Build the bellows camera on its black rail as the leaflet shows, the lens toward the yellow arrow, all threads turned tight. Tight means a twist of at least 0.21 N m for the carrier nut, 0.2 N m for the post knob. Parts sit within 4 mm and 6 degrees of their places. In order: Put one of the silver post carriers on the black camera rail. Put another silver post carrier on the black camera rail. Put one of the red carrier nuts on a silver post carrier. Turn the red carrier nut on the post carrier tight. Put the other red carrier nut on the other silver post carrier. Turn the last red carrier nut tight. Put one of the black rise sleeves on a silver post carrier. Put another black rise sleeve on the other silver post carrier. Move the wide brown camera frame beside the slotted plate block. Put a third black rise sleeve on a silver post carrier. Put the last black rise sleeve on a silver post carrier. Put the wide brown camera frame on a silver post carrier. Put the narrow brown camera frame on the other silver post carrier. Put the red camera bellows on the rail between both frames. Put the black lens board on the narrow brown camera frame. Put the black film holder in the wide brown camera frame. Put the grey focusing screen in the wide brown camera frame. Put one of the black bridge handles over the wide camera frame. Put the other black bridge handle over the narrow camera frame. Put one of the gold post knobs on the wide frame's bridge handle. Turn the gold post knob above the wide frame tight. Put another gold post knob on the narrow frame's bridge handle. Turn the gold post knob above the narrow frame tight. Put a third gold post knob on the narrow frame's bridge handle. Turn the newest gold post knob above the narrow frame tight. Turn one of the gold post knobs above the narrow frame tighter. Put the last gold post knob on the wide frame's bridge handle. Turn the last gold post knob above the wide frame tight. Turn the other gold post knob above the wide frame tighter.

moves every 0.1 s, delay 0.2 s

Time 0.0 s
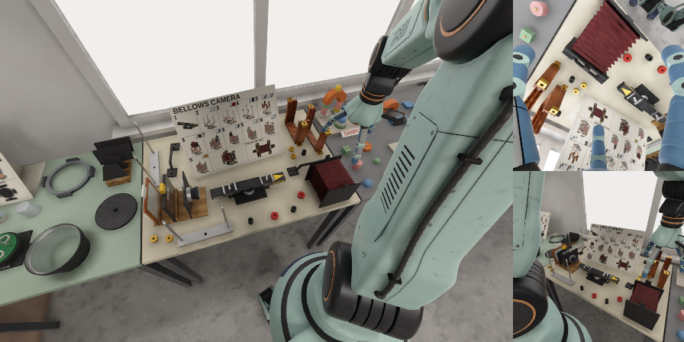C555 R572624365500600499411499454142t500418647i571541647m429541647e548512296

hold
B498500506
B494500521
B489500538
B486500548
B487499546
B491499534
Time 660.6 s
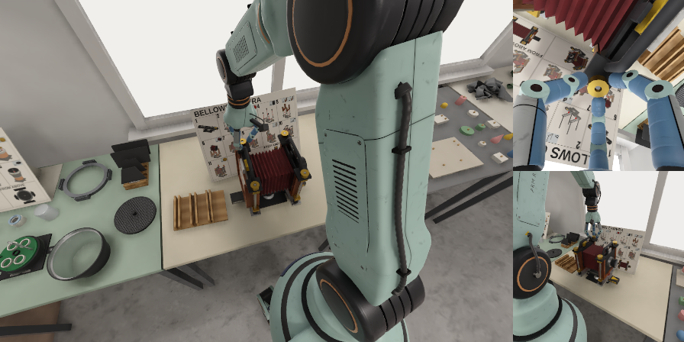C555 R488630369500600500405500470030t500477647i520511646m480511647e522519304

R500500500500499500500t500505500i496498500m505497500
R500500500500506500500t500501500i496498500m501500500
R500500500500524500500t500505498i495497498m507496497
R500501500500541500500t500510495i489493494m513492493
R500500500500548500500t500514493i484491490m517488489
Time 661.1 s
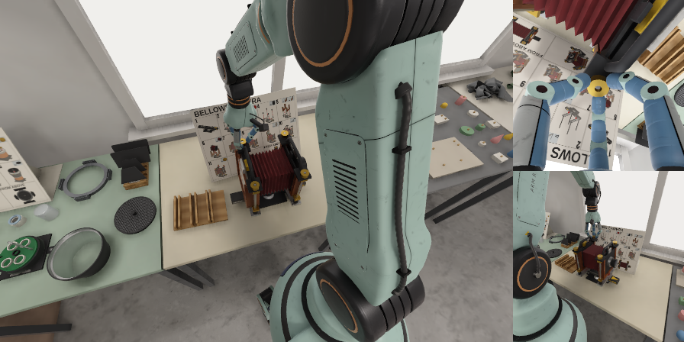C555 R488630369500600500403500475022t500481647i516509647m484510647e522519304

R500500499500549500500m516489490
R500500499500550500500i485492492m515489491
R500499500500547500500i486492492
R500499500500530500500m515488491
hold
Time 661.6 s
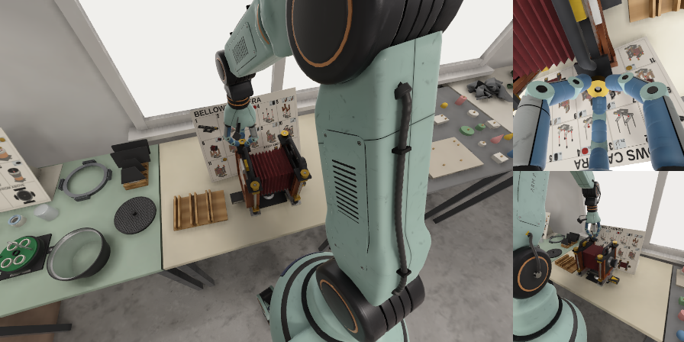C555 R488630369500600500420500561019t500482646i515509646m486510646e521519304

hold
R500499499500500501500
hold
hold
R500500500500504500500t500511495i489492493m513489492
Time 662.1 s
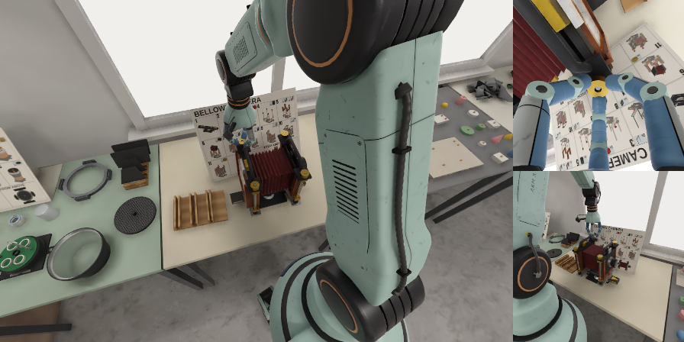C555 R488630369500600500432500573019t500482646i514509646m485509647e522519304

Rt500505498i495497497m505495497
R500499499500484500500t500499500i500501500m499500500
R500499499500460500500t500497500i502502500m498501500
R500500500500449499500t500496500i503501500m498502500
R500500500500447499500
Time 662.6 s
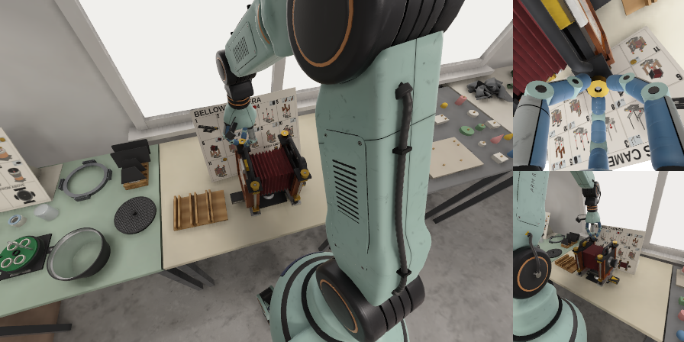C555 R488630369500600500422500562022t500481647i515511646m483510647e522519304

R500500500500447500500t500499500
R500500500500451500500m498501500
R500500500500470500500i501500500
R500500500500490500500i502500500
Rt500499500
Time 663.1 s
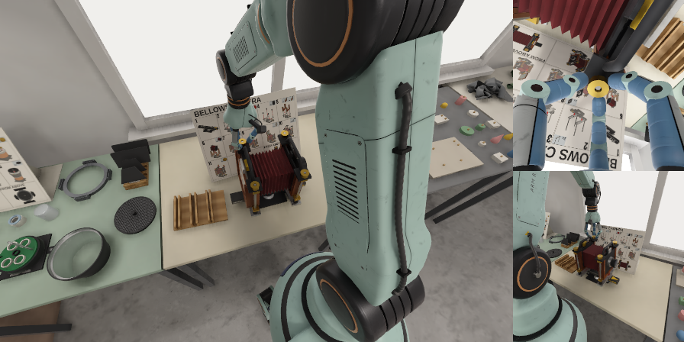C555 R488630369500600500403500474028t500478646i518511646m481512647e522519304

hold
Rt500502500i499499501m502498500
R500500500500498500500t500505500i497498501m505497500
R500500500500495500500i496498500m505497500
R500500500500497500500t500505500i495497500m505497500
R500500500500502500500t500499500i495497500m501499500
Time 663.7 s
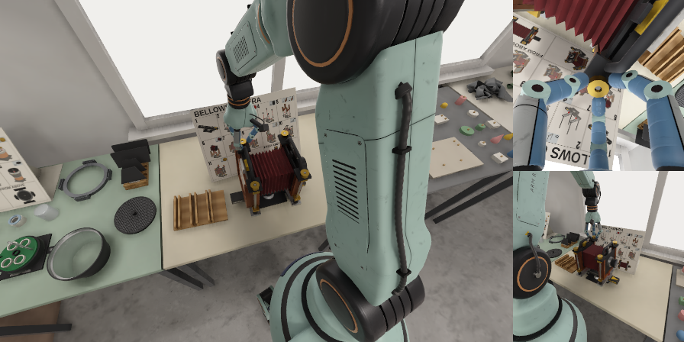C555 R488630369500600500405500468024t500480647i518510647m483510647e522519304

R500500500500518500500t500504498i496497498m506496497
R500501500500537500500t500509496i490494494m512493494
R500501501500547500500t500513494i484493491m516490490
R500500500500550500500t500513494i483493491m517488490
R500500500500550500500m516488490
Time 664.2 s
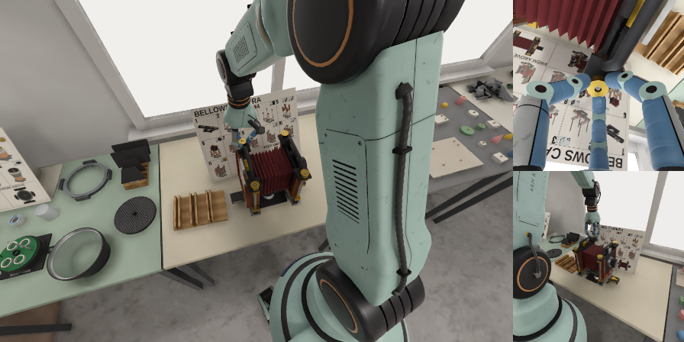C555 R488630369500600500400500503020t500482646i516507647m485510647e522519304

R500500500500550501500i483494491
R500500500500535501500
R500500500500515500500
R500499500500503500500t500509496i486496493m512489492
Rt500508497i488498495m511490494
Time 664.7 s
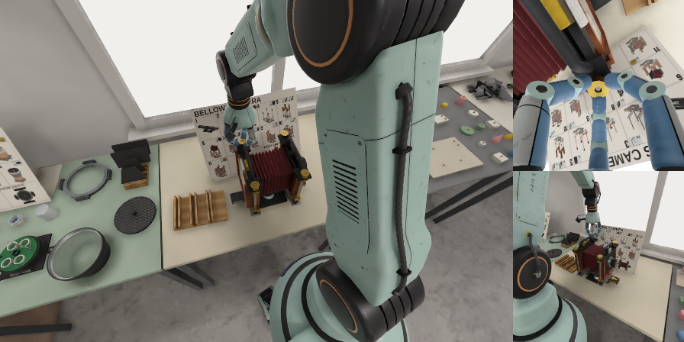C555 R488630369500600500430500572019t500482646i516507646m485510647e522519304

Ri488498494m511490493
hold
R500500501500501500500t500506497i491498496m509493495
R500500501500504500500t500502499i497499499m503498499
Rt500499500i501500500m499501500
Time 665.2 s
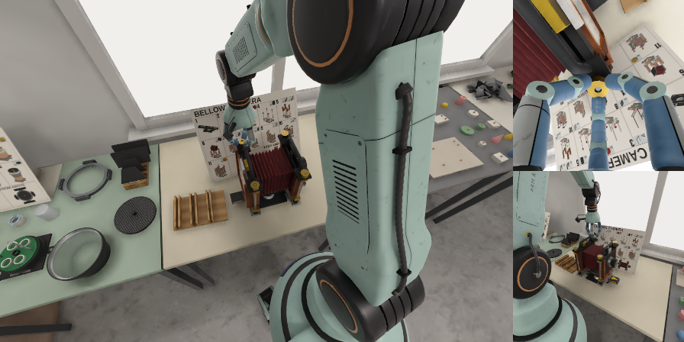C555 R488630369500600500432500573020t500482646i515508646m484509647e522519304

R501500500500483500500t500497500i502502500m497502500
R500500500500460500500t500496500i503502500m496502500
R500500500500449500500
R500500500500448499500t500499500i502501500
R500500500500448499500i501501500
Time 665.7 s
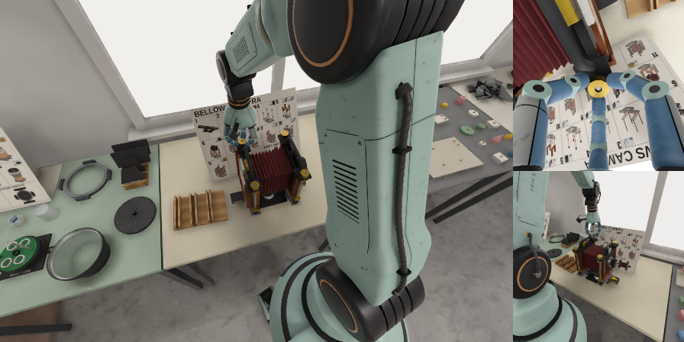C555 R488630369500600500416500554026t500479646i518510646m482511647e522519304

R500500500500451500500
R500500500500469500500m500500499
Ri500501500
R500500500500498500500
hold
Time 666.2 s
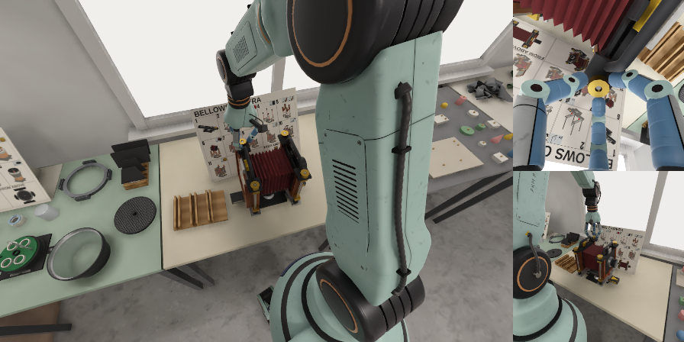C555 R488630369500600500404500472030t500477647i520511647m480512647e522519304

hold
R500500500500498500500t500502500i498499500m501499500
R500500500500495500500t500505500i496497500m504498500
R500500500500498500500i496497500
R500500500500506500500t500505500i496497500m504498500
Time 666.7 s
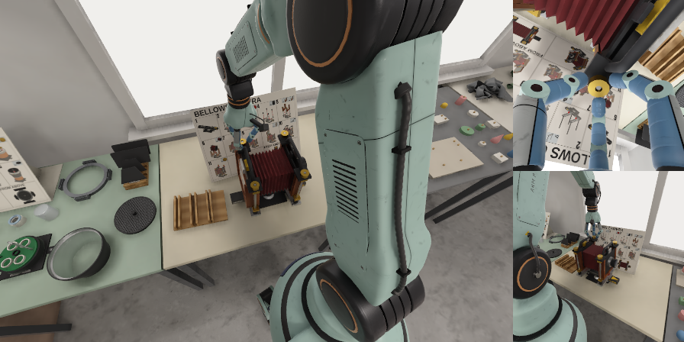C555 R488630369500600500405500468028t500479647i519511647m481511646e522519305

R500500500500524500500t500499500i499500500m504497500
R500500499500541500500t500504498i495497497m504497498
R500501499500548500500t500509496i488494494m509494495
R500500500500550500500t500514493i483491490m514491491
R500500501500550501500t500513494m515490491
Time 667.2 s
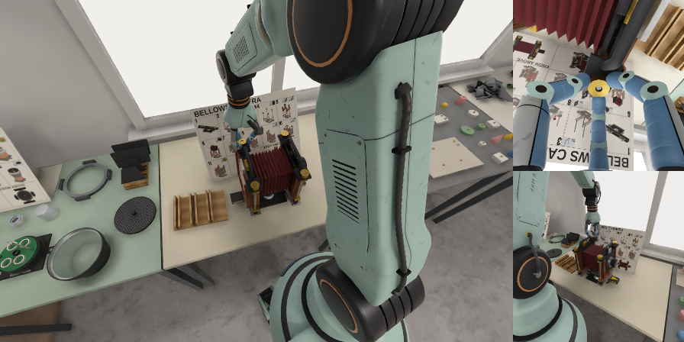C555 R488630369500600500400500500022t500481647i517509647m484510647e522519304

R500500501500547501500i484493491
R500499500500529500500i483494492m514489492
Rm513489492
Rt500510495i486496493m511490493
R500499501500500500500
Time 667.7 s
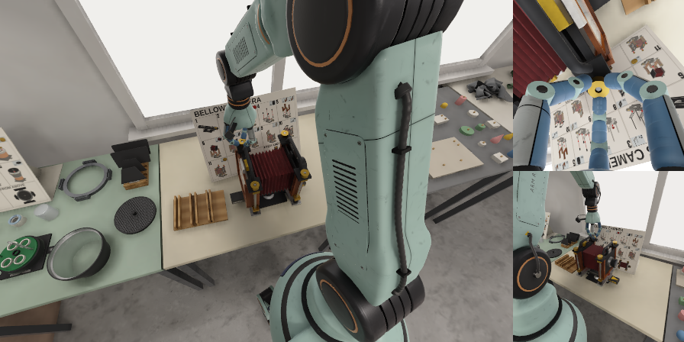C555 R488631369500600500431500573019t500483646i516507646m485510646e522519304

hold
Rt500510496i487496494m511492494
R500500500500503500500t500504499i495498498m505497498
R500500500500506500500t500499500i501500500m500501500
R500500500500488500500t500497500i502502500m498501500
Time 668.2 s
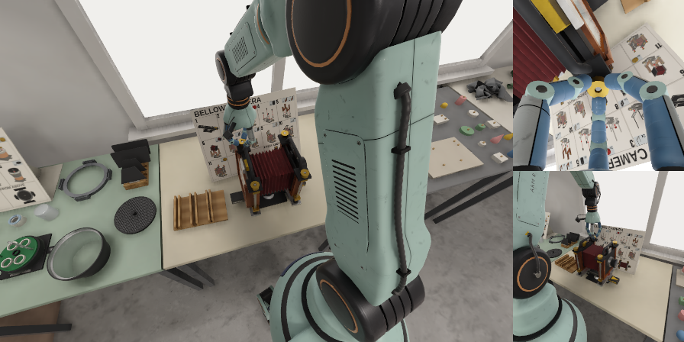C555 R488630369500600500432500573019t500482646i515508646m485509646e522519305

R500500500500464500500i502502500m497501500
R500500500500451500500
R500500500500447500500
R500500500500447500500t500499500i502501500
R500500500500448500500i501502500m499500500
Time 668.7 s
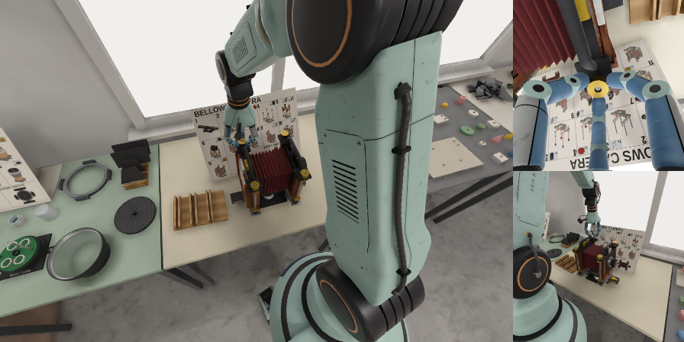C555 R488630369500600500405500531026t500479646i518509646m482511646e522519304

R500500500500465500500t500499500
Rt500499500i501501500
R500500500500498500500
hold
hold
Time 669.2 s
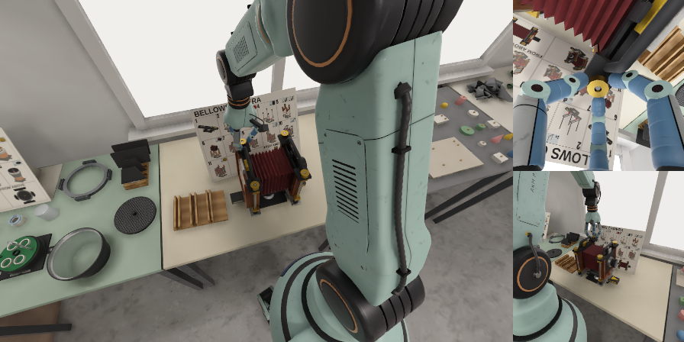C555 R488630369500600500405499470029t500478647i520511646m481511647e522519305

R500500500500497500500t500505500i496498500m504497500
R500500500500495500500
R500500500500498500500t500505500i496498500m504498500
R500500500500506500500t500499500i496498500m501500500
R500500500500524500500t500501499i499500500m501499499
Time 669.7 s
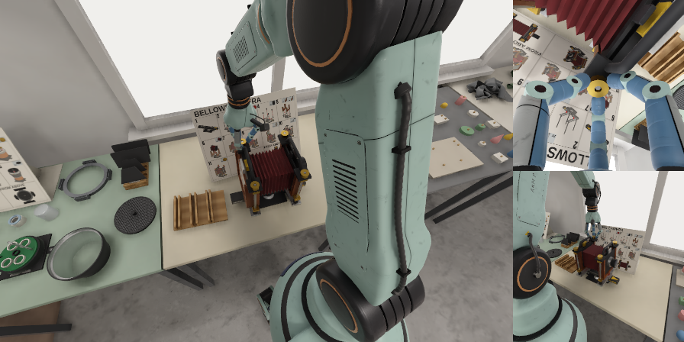C555 R488630369500600500406499466023t500481647i517510646m483510647e522519305

R500500500500541500500t500507497i494497497m507495496
R500500500500549500500t500512496i489494494m512492494
R500500500500550500500t500515493i483491490m516490491
R500500500500550500500t500513494
R499499500500547500500i484493491
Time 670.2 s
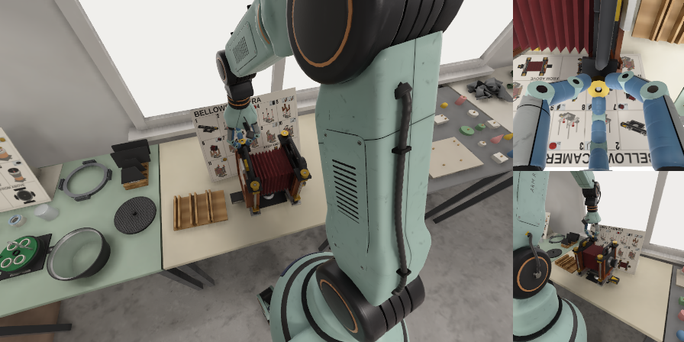C555 R488630369500600500407500537020t500483646i516508646m485510646e522519304

R499499500500529500500m515489491
R500499500500510501500
hold
R500499501500500500500t500509496i488496495m510492495
Ri488497495
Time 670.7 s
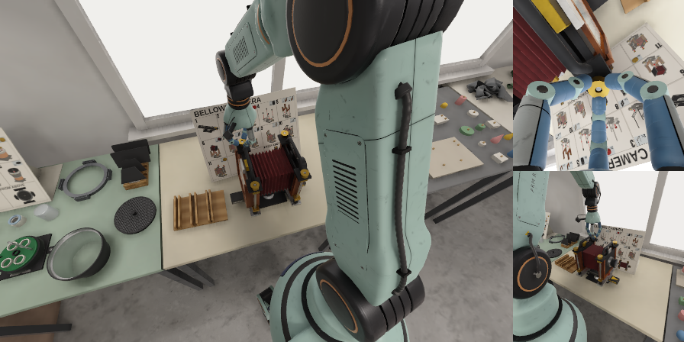C555 R488631369500600500432500574019t500483646i516508646m485509646e522519304

Rt500507497i490497496m509493496
R500500500500503500500t500503499i496498498m504497498
R500500500500506500500t500499500i501500500m500501500
R500500500500488500500t500498500i502501500m498501500
R500500500500463500500t500497500i502502500m497501500
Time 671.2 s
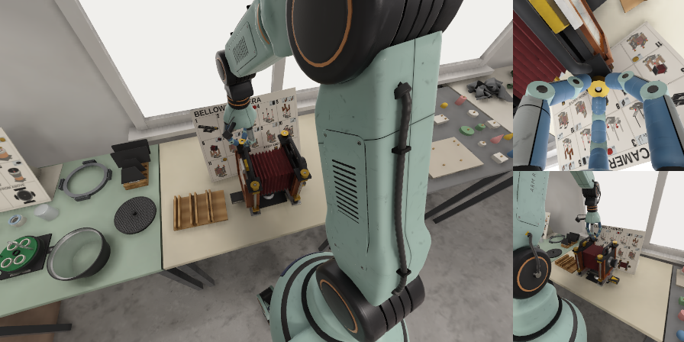C555 R488630369500600500436500577022t500481647i517508646m484510647e522519304

R500500500500451500500
R500500500500448500500
R500500500500447500500
R500500500500448499500t500499500i501501500m499500500
R500500500500465499500
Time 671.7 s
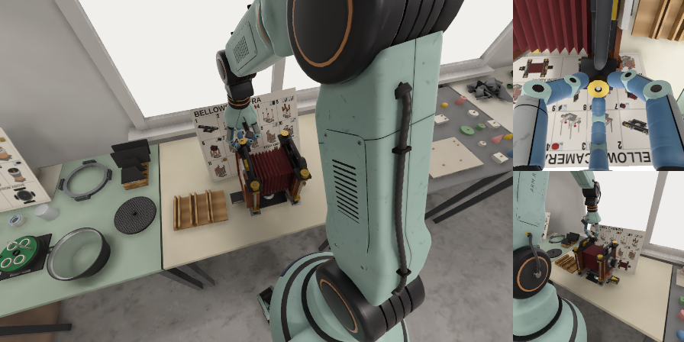C555 R488630369500600500401500512027t500478647i519510646m481511647e522519304

R500500500500486500500i501501500
hold
Ri500501500
hold
R500500500500499500500t500506500i496498500m504498500
R500500500500496500500
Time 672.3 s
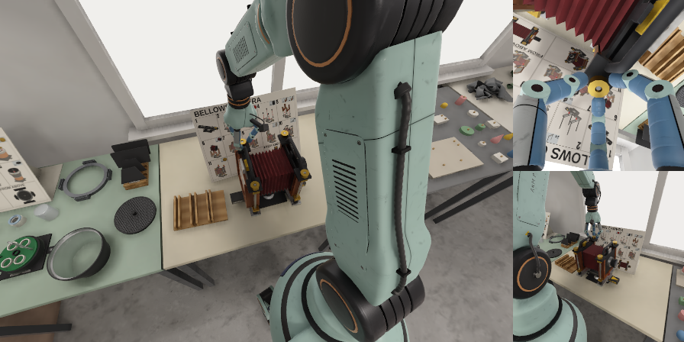C555 R488630369500600500405500470029t500477647i520511646m481511647e522519305

Rt500506500i496498500m505497500
R500500500500501500500t500500499i496498500m501500500
R499500499500514500500t500504498i496498498m505497498
R499500499500533500500t500510496i490494495m511494494
R500500500500546500500t500512495i489494494m513492493
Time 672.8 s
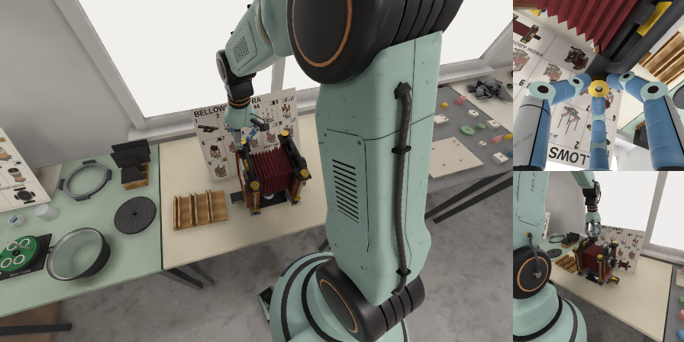C555 R488630369500600500404500470023t500481647i516509647m483510647e522519305

R500500500500550500500t500513494i488493493m513492492
R500500500500550501500t500513494i486492492m514491492
R499500500500550501500t500514493i485491491m516490491
R499499500500539500500m515490491
R499499500500519500500
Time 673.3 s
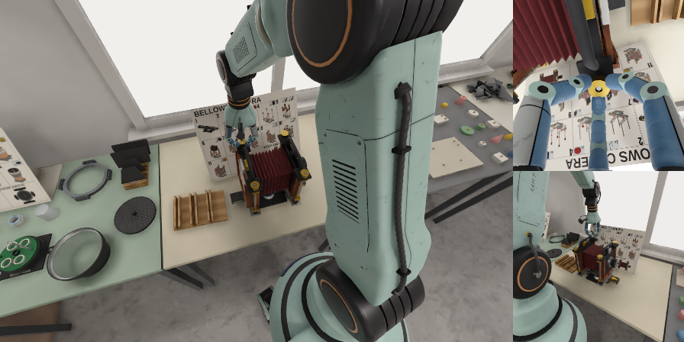C555 R488631369500600500416500554020t500483647i516509646m485509646e522519304

hold
hold
R499499500500503500500t500512495i487492493m514492493
Rt500505498i495497497m506497497
R500500500500483500500t500499500i501500500m499500500
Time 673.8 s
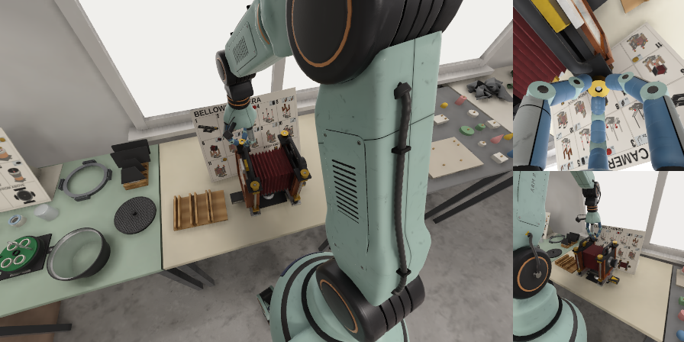C555 R488631369500600500433500574019t500483647i515509646m484508646e521519304

R500500500500460500500t500497500i502501500m498501500
R500500500500449500500t500496500i503501500m497502500
R500500500500447500500
R500500500500447500500i502501500m499501500
R500500500500451500500
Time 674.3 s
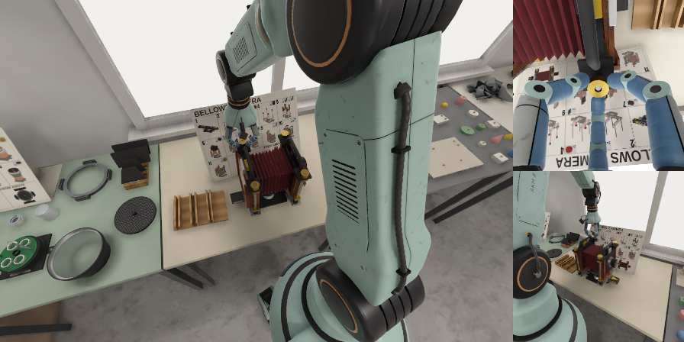C555 R488630369500600500404500527026t500479647i518510646m481510646e522519305

R500500500500470500500m500501500
R500500500500489500500t500499500
hold
hold
R500500500501497500500t500503500i498499500m502499500
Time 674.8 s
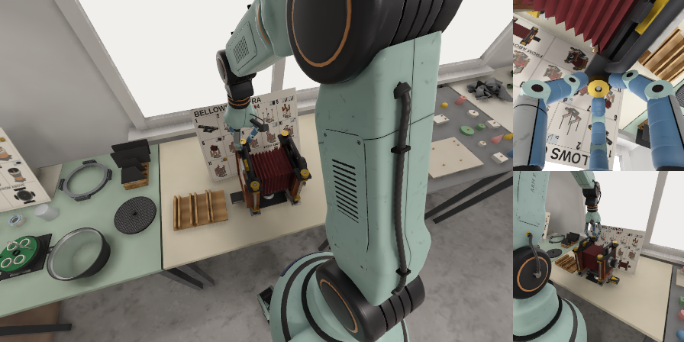C555 R488630369500600499405500470029t500477647i520511646m481511647e522519305

R500500500501495500500t500506500i496498500m504497500
R500499500500499500500
R500499500500506500500t500506500i496498500m504497500
R500500500500524500500t500504499i497498499m503499499
R500500500500541500500t500508496i491495495m509495495
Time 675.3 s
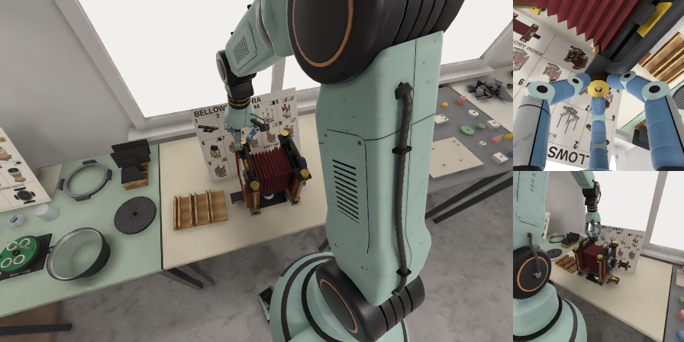C555 R488630369500600500405500470023t500482648i517510647m483510647e522519304

R499500500499548500500t500512493i485492491m514491491
R499500500499550500500t500514493i483491491m516489491
R500500500500551500500i484492491m515489491
R500499500500547501500m514490492
R500499500500529501500
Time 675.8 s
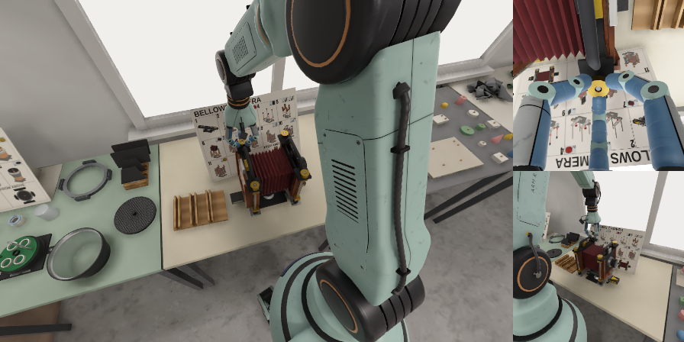C555 R488631369500600499411501546019t500483647i516508646m486510646e521519305

hold
Rt500511494i487494493m511490493
Rt500509496i489495495m509492495
hold
hold
